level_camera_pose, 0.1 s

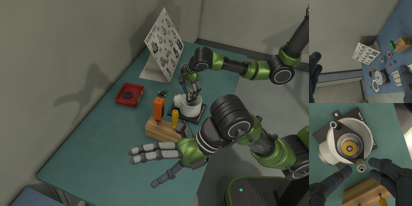R 172 906 997, 7 99 -8, 66 -10 -74, 28, tips 0 -23 145, 12 22 146, -12 22 147. L -18 576 360, -92 32 -23, 31 95 8, 126, tips 0 75 145, 12 -74 147, -12 -74 147. Base. Camera 1888, 0 70 72, 100 0 0
R543727499507599492566490426028t500500500i500500500m500500500 L496644340408532477531595508126t500500500i500500500m500500500 B500500500

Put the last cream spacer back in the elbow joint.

R545719500507599492566490426028
